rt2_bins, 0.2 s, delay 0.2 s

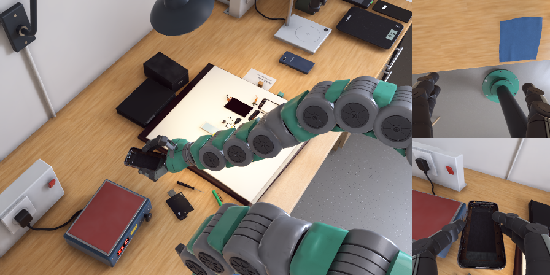R 886 -213 136, 84 5 -54, 15 -98 15, 49, tips 0 -35 145, 12 25 145, -12 38 147. L 592 90 207, 0 0 -100, -39 -92 0, 126, tips 0 75 145, 12 -74 147, -12 -74 147. Camera 492 383 1166, 21 -56 -80, -94 -35 0

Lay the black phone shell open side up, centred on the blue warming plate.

0 138 164 123 128 128 133 186 128 128 128 128 128 128 128 128 128 127 130 128 128 128 128 0 128 128 128 128 128 128 128 128 128
